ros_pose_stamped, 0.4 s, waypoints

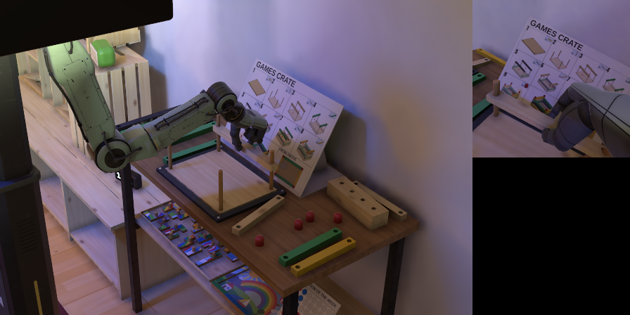R 628 -18 107, 2 19 -98, 100 -4 1, 9, tips 19 37 148, 21 75 150, 8 54 76, -13 51 68. Base. Camera -604 -1615 1289, 51 68 -52, 80 -60 0
pose: {position: {x: 0.6278, y: -0.0179, z: 0.1069}, orientation: {x: -0.719, y: -0.689, z: -0.071, w: 0.063}}
gripper: {position: 0.0089}
thumb: {thumb_x: 0.0189, thumb_y: 0.0366, thumb_z: 0.1481}
index: {index_x: 0.0208, index_y: 0.0755, index_z: 0.1496}
middle: {middle_x: 0.0081, middle_y: 0.0538, middle_z: 0.0762}
ring: {ring_x: -0.0134, ring_y: 0.0508, ring_z: 0.0677}
base: {forward: 0.0000, left: 0.0000, turn_left: 0.000}

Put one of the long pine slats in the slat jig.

pose: {position: {x: 0.6281, y: -0.0181, z: 0.0437}, orientation: {x: -0.719, y: -0.689, z: -0.068, w: 0.060}}
gripper: {position: 0.0000}
thumb: {thumb_x: 0.0214, thumb_y: 0.0570, thumb_z: 0.1416}
index: {index_x: 0.0240, index_y: 0.0549, index_z: 0.1427}
middle: {middle_x: 0.0081, middle_y: 0.0533, middle_z: 0.0764}
ring: {ring_x: -0.0134, ring_y: 0.0504, ring_z: 0.0680}
base: {forward: -0.0001, left: 0.0000, turn_left: -0.001}
